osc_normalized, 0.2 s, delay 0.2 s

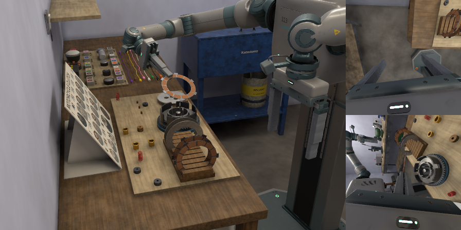R 483 -285 1012, -27 87 -41, 8 -40 -91, 3. L 455 390 1081, 0 0 -100, 0 -100 0, 128. Base. Camera 1021 976 1552, -36 -81 -46, -91 41 -2

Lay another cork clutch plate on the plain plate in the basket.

[0.008, -0.006, -0.117, 0.060, 0.000, 0.019, 1.00, 0.002, 0.000, -0.001, 0.000, 0.000, 0.000, -1.00, 0.000, 0.000, 0.000]
